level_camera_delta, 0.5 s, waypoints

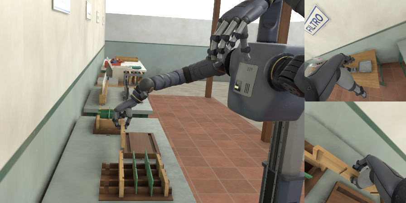R -113 440 1428, 0 100 0, -99 0 -11, 11, tips 15 33 124, 24 59 126, 6 59 125, -10 40 62, -20 37 57. L 183 45 742, 0 100 0, 83 0 55, 96, tips 15 12 123, 21 -106 124, 4 -106 125, -13 -107 122, -28 -104 102. Camera 1436, 1 21 98, 100 -6 0

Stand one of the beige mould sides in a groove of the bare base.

R519513639500500500489t502519493i497491496m500491496r500500500l501500500 L500500500500500500500
